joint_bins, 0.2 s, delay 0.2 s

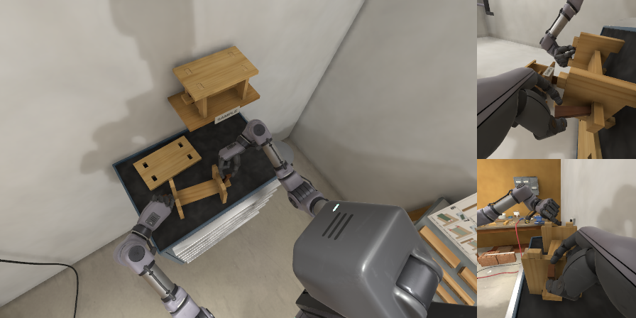R joints 34 15 84 78 -106 -20, 526 -176 127, -44 48 -76, 57 80 18, 16, tips 13 24 124, 22 67 125, 5 43 67, -12 41 60, -27 39 54. L joints 25 3 92 75 -74 -97, 617 70 126, 62 -52 -58, 20 82 -53, 13, tips 14 -28 124, 22 -67 125, 5 -45 63, -12 -43 55, -28 -40 51. Torso joints 568. Base. Camera 298 130 1001, 25 -40 -88, -71 -70 11

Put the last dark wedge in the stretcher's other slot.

129 127 130 128 127 130 43 129 129 128 128 128 128 128 128 129 128 128 129 128 128 129 129 127 131 126 127 132 41 128 128 129 128 127 128 128 127 130 128 128 130 128 129 131 128 128 128 128
